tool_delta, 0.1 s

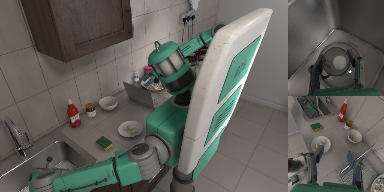R -16 665 1203, -73 68 -12, -16 0 99, 65. L -586 1043 799, -9 74 67, 99 0 14, 62. Base. Camera 1875, -2 54 84, 100 4 0

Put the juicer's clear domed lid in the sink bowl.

R500501501500500500500 L497501502500500500533 B500500500
